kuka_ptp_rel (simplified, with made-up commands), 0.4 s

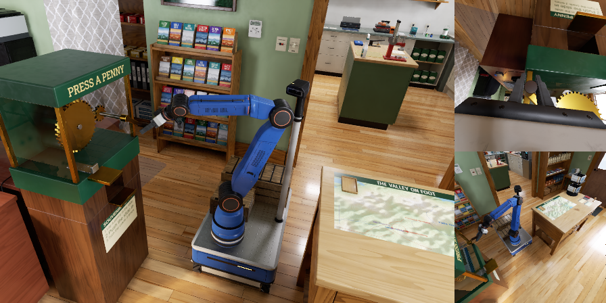R joints 71 -27 119 -22 41 29, 360 -539 101, 1 -77 -64, 100 0 1, 26. Camera 1627 256 852, -83 -22 -51, -29 96 5

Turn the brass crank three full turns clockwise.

PTP_REL {A1 -14.18, A2 4.29, A3 1.99, A4 -15.49, A5 2.22, A6 22.93}
GRIP(16.3)
